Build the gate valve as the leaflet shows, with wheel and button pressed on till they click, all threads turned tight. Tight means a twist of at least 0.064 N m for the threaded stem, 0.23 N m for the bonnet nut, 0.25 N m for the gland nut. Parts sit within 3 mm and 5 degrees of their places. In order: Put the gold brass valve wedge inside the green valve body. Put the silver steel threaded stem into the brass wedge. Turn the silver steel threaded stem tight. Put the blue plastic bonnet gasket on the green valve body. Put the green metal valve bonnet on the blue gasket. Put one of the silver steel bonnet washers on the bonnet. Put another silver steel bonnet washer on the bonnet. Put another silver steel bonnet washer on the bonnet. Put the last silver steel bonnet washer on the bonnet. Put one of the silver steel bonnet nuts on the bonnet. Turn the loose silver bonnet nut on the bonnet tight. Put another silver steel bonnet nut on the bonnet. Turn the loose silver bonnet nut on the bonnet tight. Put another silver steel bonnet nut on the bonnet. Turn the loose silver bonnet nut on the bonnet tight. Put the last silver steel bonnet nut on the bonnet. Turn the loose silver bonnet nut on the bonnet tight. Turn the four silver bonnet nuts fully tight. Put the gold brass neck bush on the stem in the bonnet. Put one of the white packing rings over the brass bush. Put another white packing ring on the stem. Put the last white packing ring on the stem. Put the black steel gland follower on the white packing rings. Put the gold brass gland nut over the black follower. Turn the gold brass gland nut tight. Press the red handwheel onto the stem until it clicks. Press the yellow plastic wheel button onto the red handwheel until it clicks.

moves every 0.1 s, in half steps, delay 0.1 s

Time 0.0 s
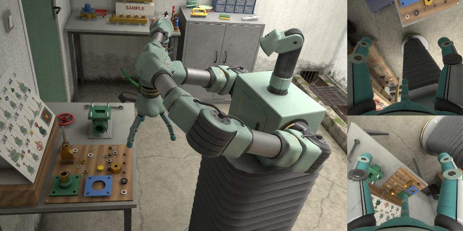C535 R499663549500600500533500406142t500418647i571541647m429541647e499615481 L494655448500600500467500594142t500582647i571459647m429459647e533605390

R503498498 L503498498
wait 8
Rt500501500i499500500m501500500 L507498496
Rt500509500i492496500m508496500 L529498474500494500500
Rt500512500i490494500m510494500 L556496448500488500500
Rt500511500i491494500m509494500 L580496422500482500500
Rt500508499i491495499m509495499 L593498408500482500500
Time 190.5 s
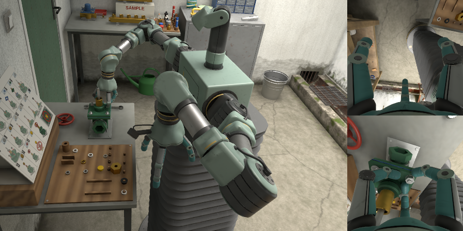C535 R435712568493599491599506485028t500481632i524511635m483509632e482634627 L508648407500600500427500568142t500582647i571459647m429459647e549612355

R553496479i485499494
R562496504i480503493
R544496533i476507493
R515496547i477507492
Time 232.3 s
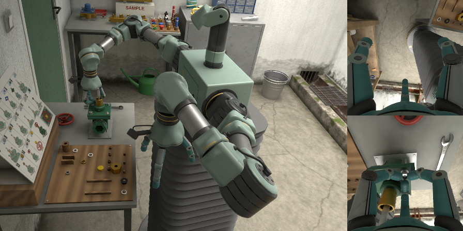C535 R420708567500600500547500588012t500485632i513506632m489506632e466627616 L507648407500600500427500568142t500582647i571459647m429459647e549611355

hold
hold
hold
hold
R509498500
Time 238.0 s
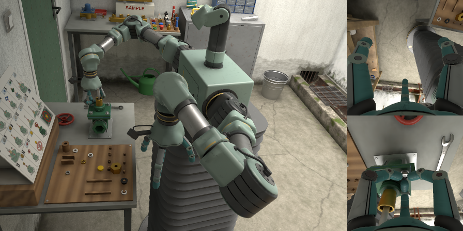C535 R420709567500600500546500589012t500485632i512507631m488505631e466627616 L508648407500600500427500568142t500582647i571459647m429459647e549611355

R503498501i491495493m508495494
Rt500507495i490495493
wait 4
Rt500505497i493496496m506496496
Rt500501499i498499499m502499499
Rt500499500i501500500m499500500
Rt500497500i502501500m498501500
Rt500496500i503502500m497502500
Rm496503500
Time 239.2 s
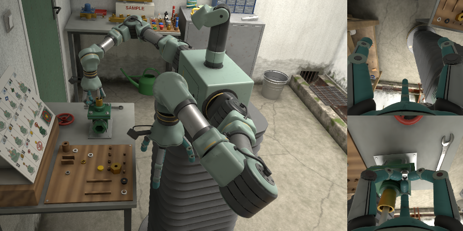C535 R420709567500600500546500589015t500483632i514508631m487506631e466627616 L507648407500600500427500568142t500582647i571459647m429459647e549611355

R502496499i503502501m496503501
Rt500499501
R502498499498498501500
R502500499496486498500m499501501
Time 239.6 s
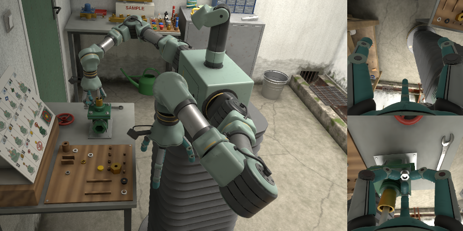C535 R420709567500600500546500589022t500481632i516509632m484509632e466627616 L507648407500600500427500568142t500582647i571459647m429459647e549611355

R503504501494474494500
R500506500491466492500
R500506500491464492500
R500506500489464493500
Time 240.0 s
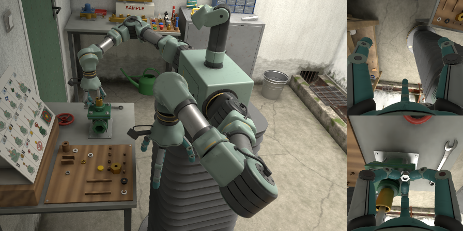C535 R420710567504600496532502595022t500480633i516510632m483509632e466627615 L507648407500600500427500568142t500582647i571459647m429459647e549611355

R495504498490466494500
R477502492493478495500
R468500484
R493498472
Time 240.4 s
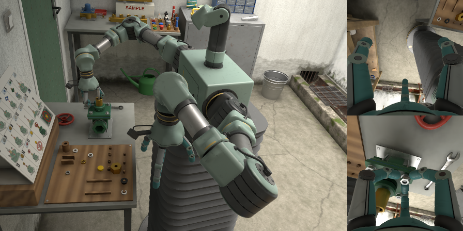C535 R418711566510599492515507599026t500480633i516510632m479512634e463628613 L508648407500600500427500568142t500582647i571459647m429459647e549611355

R523496468m505498498
R549498489m508496497
R553498521
R535498549
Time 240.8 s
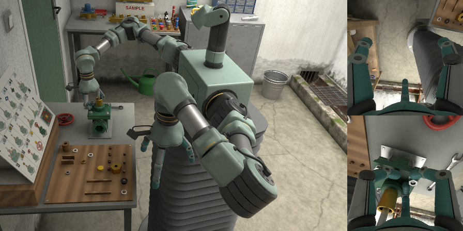C535 R422711563508599492514507599024t500480633i522506633m485510632e465628615 L507648406500600500427500568142t500582647i571459647m429459647e549611355

R512500562i496502500
R479502549i492503499m499500501
R454498519i493504499
R442498482t500504498i497502499
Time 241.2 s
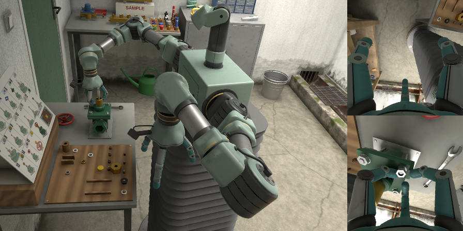C535 R421711570509599491514507599027t500473636i517509633m484509632e467629616 L509648407500600500427500568142t500582647i571459647m429459647e549611355

R457502460t500509496i499501500e455490457
R500502447t500506497m499500500
R536496454t500501499
R560496480t500499500i501500500m502492498
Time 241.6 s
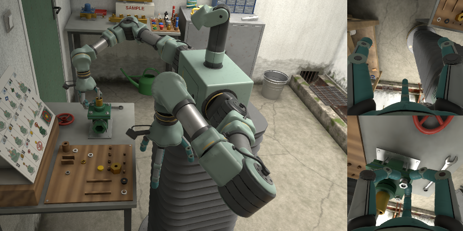C535 R417711565510599492515506599026t500482632i516510633m483521633e462628612 L507648407500600500427500569142t500582647i571459647m429459647e549612355

R559496510m502489498
R536496544m501495499
R508500560i492503498m500498500
R477502550i488506498m499500501
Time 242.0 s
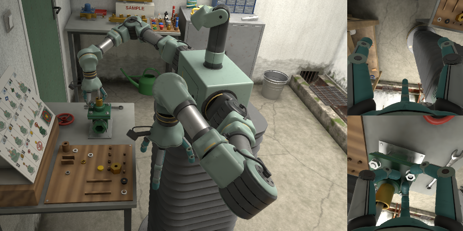C535 R423711566509599492514507599027t500481632i526506634m484509632e466628616 L507648406500600500427500568142t500582647i571459647m429459647e549612355

R452500520i491503498
R445498483i498500500
R460502461t500509497i501499500
R502500446t500505498
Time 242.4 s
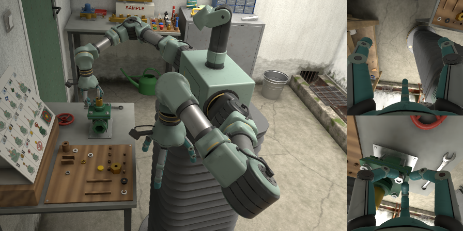C535 R416711567510599492515506599024t500480633i515510632m482513634e463628613 L508648407500600500427500568142t500582647i571459647m429459647e549612355

R536496454t500501500m501497499
R557496479m502490499
R557496511m502488498
R535496545t500499500m501496499e537496532
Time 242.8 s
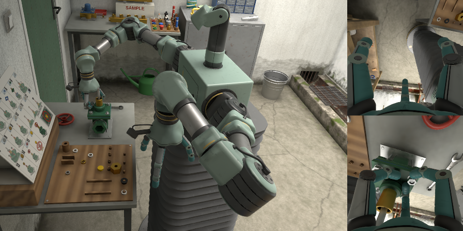C535 R421711563509599492514507599025t500481632i520508633m483511633e463628613 L507648407500600500427500568142t500582647i571459647m429459647e549612355

R508500560e527498524
R477500550i489508498m500501500e500498500
R455500521i491505498e473500476
R445498485i498501499m500501500e453494458
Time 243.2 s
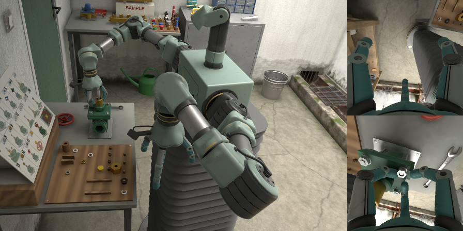C535 R421711570509599491514507599027t500474635i516511632m484509632e467628616 L508648406500600500427500568142t500582647i571459647m429459647e549611355

R461502460t500509496i500499500
R502500446
R536496454t500501500
R557494479i501500500
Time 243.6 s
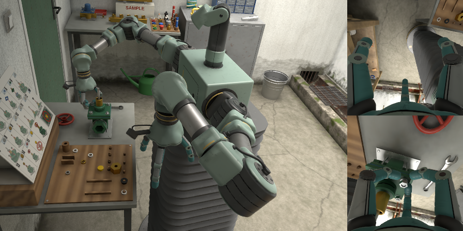C535 R418712564510599492515506599026t500482632i516510632m483520633e462627612 L507648407500600500427500569142t500582647i571459647m429459647e549611355

R558496509m501488499
R535496545m501496499
R511500556i494501499
R493500532i489504498m500501500
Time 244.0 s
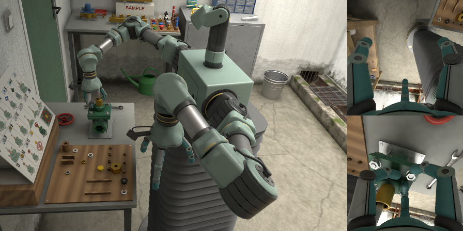C535 R423711566509599492514507599027t500481633i526505634m484509632e466628616 L507648406500600500427500568142t500582647i571459647m429459647e549611355

R481498495i492502498
R479498480i497502499
Ri500502500
Rt500501499
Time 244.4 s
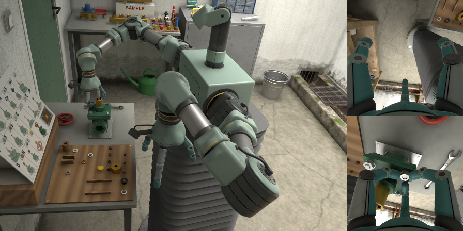C535 R421711567509599492515507599022t500481633i516510632m484510632e465628615 L508648407500600500427500568142t500582647i571459647m429459647e549611355

hold
hold
hold
hold
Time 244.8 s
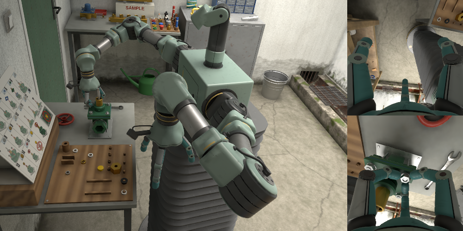C535 R420711567509599492515507599022t500481632i517510632m484510632e465628615 L508648407500600500427500568142t500582647i571459647m429459647e549611355

hold
hold
R482498492
R468498484
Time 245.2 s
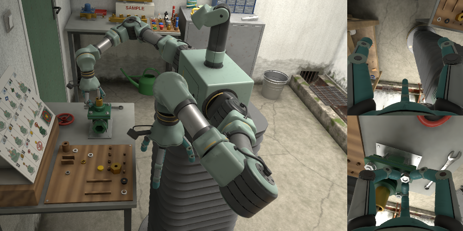C535 R420711566509599492515507599022t500481632i517510632m484510632e465628614 L507648407500600500427500568142t500582647i571459647m429459647e549611355

R487498473
R521496468
R548496487m507496497
R555496517
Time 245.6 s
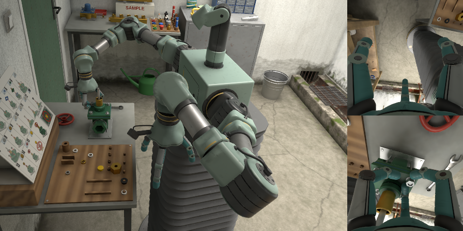C535 R420711562509599492515507599023t500481632i518510632m484512632e463628613 L507648407500600500427500568142t500582647i571459647m429459647e549611355

R536498548500500500500i499500500
R514500561i495501499
R483502551i490505498m499500500
R455500523i491504499m499500501e472492475
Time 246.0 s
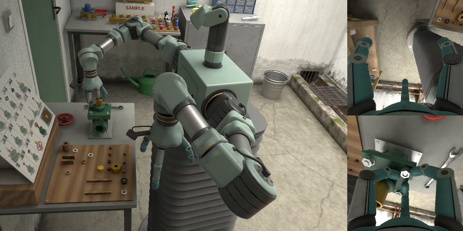C535 R424711569509599492514507599024t500480633i520508633m484509632e468629617 L507648406500600500427500568142t500582647i571459647m429459647e549611355

R442498487i497502500
R451500461t500507497i500501500
R494502448t500507497
R532498455t500501500m501498499
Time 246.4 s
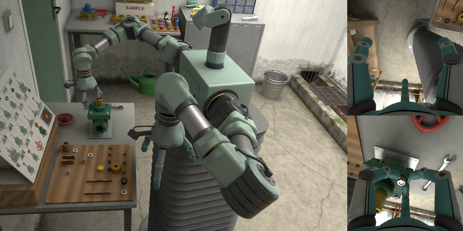C535 R416712566510599493515506599027t500481632i516510632m481518634e462627612 L507648407500600500427500569142t500582647i571459647m429459647e549612355

R557496479
R559496508m502489498
R537496541m501496499
R513500559i494500499m500499500
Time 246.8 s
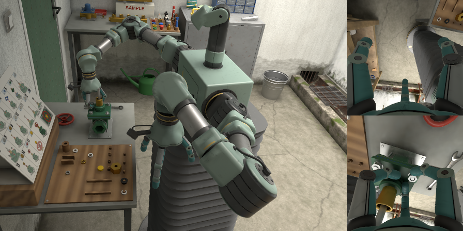C535 R423711564508599492514507599027t500481633i527504634m483509632e466628616 L507648406500600500427500568142t500582647i571459647m429459647e549612355

R481502552i489504498
R457500526i491502498
R445498488i496502499
R453502462t500508496i499502500
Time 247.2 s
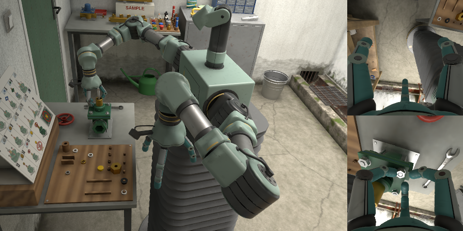C535 R419711569509599492514507599025t500476635i516508632m483509632e465628615 L509648406500600500427500568142t500582647i571459647m429459647e549612355

R496502447t500507496i501501500
R532498452t500502499
R556496477t500499500m502492499
R559496508m502489499
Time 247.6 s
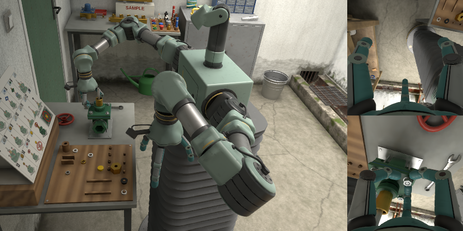C535 R420712563509599492515507599024t500482632i518509632m482512633e463628613 L507648407500600500427500569142t500582647i571459647m429459647e549612355

R538496543i499501500m502496499
R513500559m500498500
R481500552i488507498m500501500e500498500
R457500526i489506498e473494476
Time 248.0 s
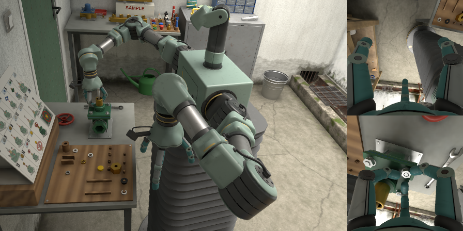C535 R423711569509599492514506599025t500480632i521508633m483508632e468629617 L507648406500600500427500568142t500582647i571459647m429459647e549612355

R445498488t500503499i497501499e453490458
R455502461t500508497i501500500
R496502447t500507497
R532496452t500502500
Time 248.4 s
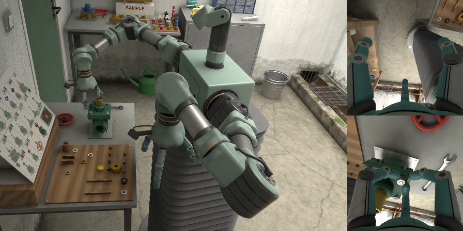C535 R416712567510599492515506599025t500480633i516510632m482515633e463627613 L507648407500600500427500569142t500582647i571459647m429459647e549612355

R556496477t500499500m503493499
R559496508t500499501m503491499
R538496543t500499500i499500500m501496499
R514500561i494500499m499498500
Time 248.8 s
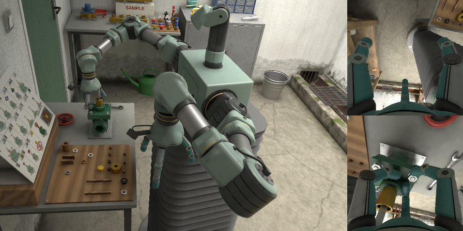C535 R423711564508599492514507599027t500481633i526506634m484511632e465627614 L507648406500600500427500568142t500582647i571459647m429459647e549612355

R481502552i488506498
R456500527i489505498
R445498488i496502499
R451500461t500508497i500501500
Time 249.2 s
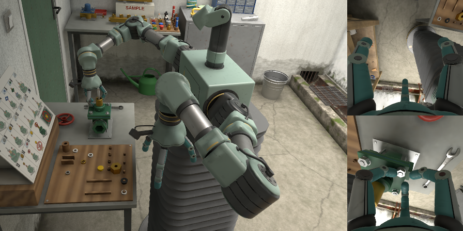C535 R420711570509599492514507599027t500474635i515510632m483509632e467628616 L509648406500600500427500568142t500582647i571459647m429459647e549612355

R496502447t500507497i502500501
R532498452t500502499
R556496477t500499500m502491499
R558496504m502489499e528496525
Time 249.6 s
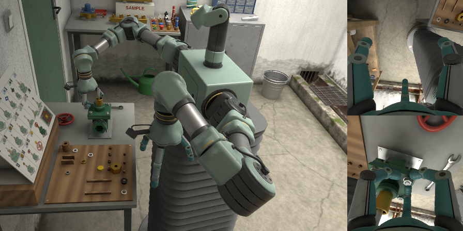C535 R420711563509599492514507599024t500482632i518509633m482512633e463628613 L507648407500600500427500569142t500582647i571459647m429459647e549611355

R525496525i499500500m502496499e519494517
R494500526i495501499e500498500
R484500521i491504498m500501500
Ri492503498
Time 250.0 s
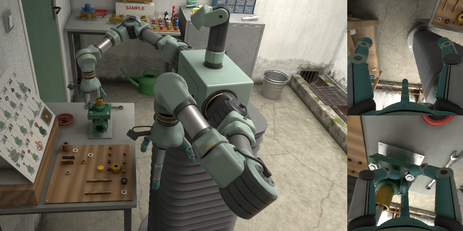C535 R421711566509599492515506599023t500480632i520507633m484508632e465627615 L507648406500600500427500568142t500582647i571459647m429459647e549611355

R498498505i494503498
Ri498502499m499501500
Ri501501500
Ri502500501
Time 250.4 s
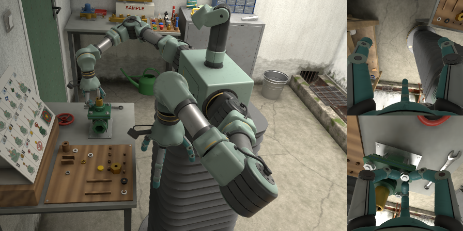C535 R421711567509599492515507599022t500480632i515510632m483510632e465627615 L507648407500600500427500568142t500582647i571459647m429459647e549611355

hold
R502498499
hold
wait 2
R479498491
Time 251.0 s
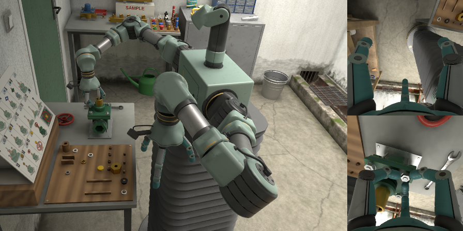C535 R420711567509599492515507599023t500480632i517510632m483510632e465627614 L507648407500600500427500568142t500582647i571459647m429459647e549611355

R465498483
R486498471
R521498468m504497499
R548498487m508495497
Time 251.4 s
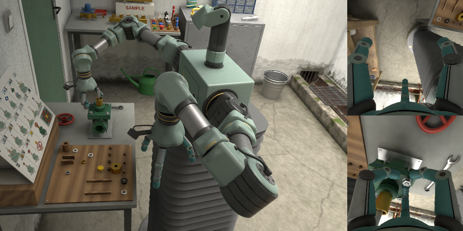C535 R418712563509599492515507599026t500480632i517510632m479513634e462627611 L508648407500600500427500568142t500582647i571459647m429459647e549611355

R556498519m506496497
R538498547
R514500561i496502499
R481502552i490508499m499500501
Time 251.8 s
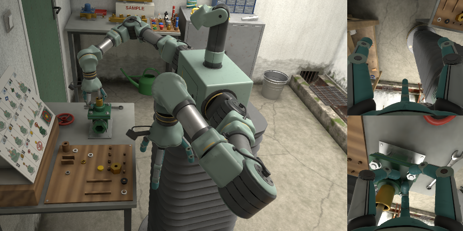C535 R423711567509599492514507599025t500480632i524504633m485509632e467628617 L507648406500600500427500568142t500582647i571459647m429459647e549611355

R456500525i490507499
R445500488t500504499i497502500
R458502462t500508497i501500500
R498502448t500505498
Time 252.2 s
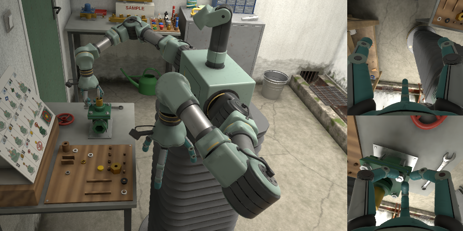C535 R417712568509599492515506599024t500480633i515510632m483513633e463628613 L508648407500600500427500568142t500582647i571459647m429459647e549611355

R532496452t500501499
R555498476t500499500m502492499e514494513
R560498505m501488499e534498531
R539498540m501494499
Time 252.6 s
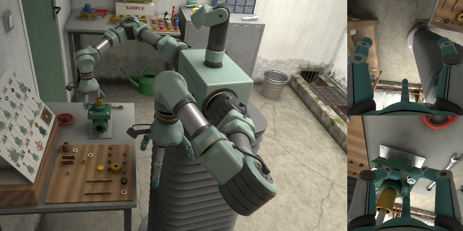C535 R421711563508599492514507599026t500481632i521510633m483512633e463627613 L507648407500600500427500568142t500582647i571459647m429459647e549611355

R515502558i493500499m499498500
R480502550i488503498m499500500
R455500526i490502498
R443500489i497501499
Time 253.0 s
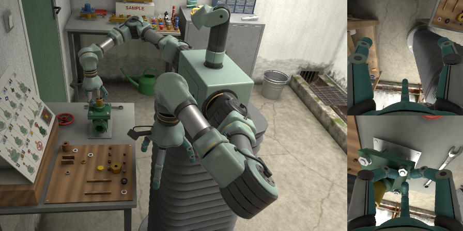C535 R423711570511599492514507599025t500476634i516509632m483509632e467628616 L509648406500600500427500568142t500582647i571459647m429459647e549611355

R442500462t500505498i500501500
R474502450t500506498i502500501
R525502454t500502500
R553500479m506493499
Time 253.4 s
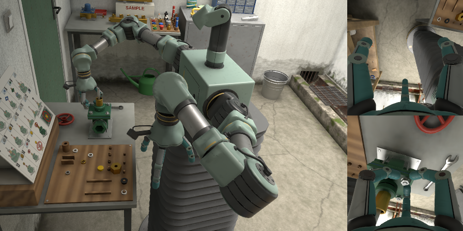C535 R417712564510599492515506599028t500481632i516510632m477517635e462627611 L507648407500600500427500569142t500582647i571459647m429459647e549611355

R561496514t500499500m507491498
R543496547m503496499
R519500558i492501498m500498500
R495502532i486505496m499501500
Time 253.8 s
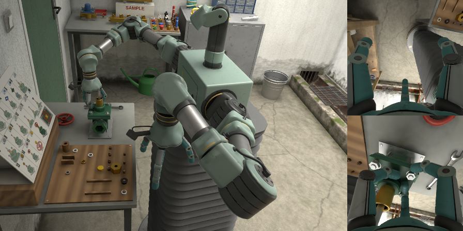C535 R423711567508599492513507599029t500481632i530501635m484509632e467628617 L507648406500600500427500568142t500582647i571459647m429459647e549611355

R484500500i483508495
R487500485i483508494
Ri485504494
Ri486502494
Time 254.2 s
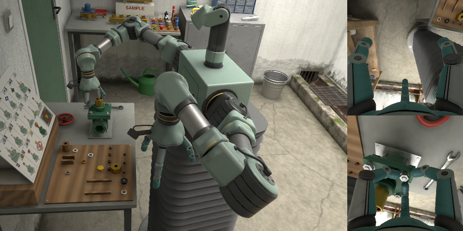C535 R420712567509599492515507599025t500480633i520511633m483510632e465628615 L507648407500600500427500568142t500582647i571459647m429459647e549611355

hold
Ri489499495
R506496494i489498495
R488496491i489497495e479492480
R474496483i489496495
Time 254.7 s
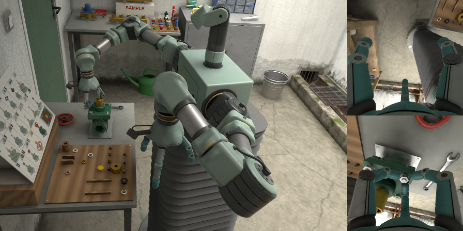C535 R419712567508599492515507599025t500480632i517515633m483510632e465628615 L507648407500600500427500568142t500582647i571459647m429459647e549611355

R492496470
R522494462i494494496
R547498482i506497502m507494497
R557498511i503498502m507493497
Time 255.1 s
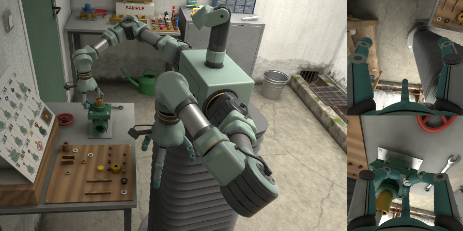C535 R418712563509599492515506599026t500480632i510515630m478514635e462627611 L508648407500600500427500568142t500582647i571459647m429459647e549612355

R544500542i499495500m503497499
R520502555i496494499m500499500
R483502544i494495499m499501501e502516503
R451498519i497496499e474508478
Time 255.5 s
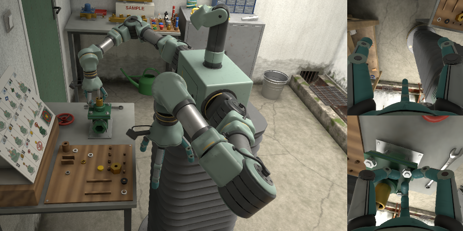C535 R423712569509599492514507599023t500480633i517510633m484509632e468628617 L508648407500600500427500568142t500582647i571459647m429459647e549611355

R441500485t500503499i499500500
R444500463t500506497i501502500
R492504449t500505498
R532498452t500501500m501496499
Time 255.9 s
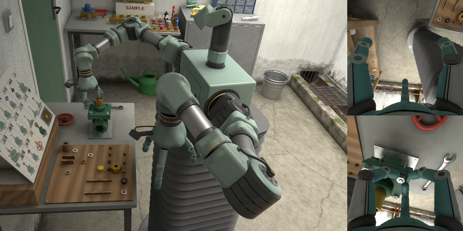C535 R416712567510599493515506599026t500480632i516509632m481517634e462628612 L507648406500600500427500568142t500582647i571459647m429459647e549611355

R558498476
R563498501m499484499
R529496518m500490499
R497498523i490501498m500498500
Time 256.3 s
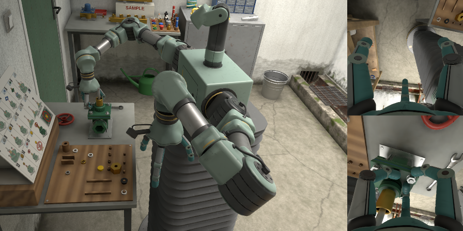C535 R422711564508599492514507599029t500481633i528507635m483509632e465629615 L507648407500600500427500568142t500582647i571459647m429459647e549611355

R486500520i485504497
Ri486504497m500502501
Ri488504496m500502500
Ri490502496
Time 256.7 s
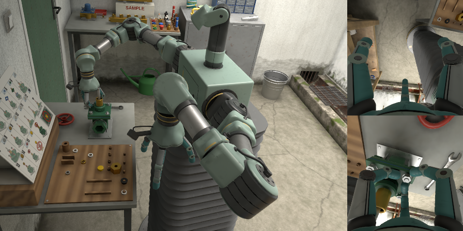C535 R420712566509599492514507599024t500481633i521507634m483509633e465629615 L507648406500600500427500568142t500582647i571459647m429459647e549611355

Ri490503496
R504498500i490504496
R487496493i489504496
R473496485i489504495
